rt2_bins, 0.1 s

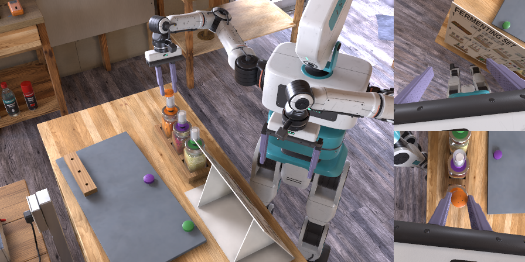R 125 -526 242, 18 18 -97, 73 -69 1, 39. L 440 18 375, 0 0 -100, 0 -100 0, 128. Base. Camera 1362 165 1374, -66 -30 -69, -41 91 -1

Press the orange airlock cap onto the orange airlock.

0 128 128 128 128 128 129 255 128 128 128 128 128 128 0 128 128 128
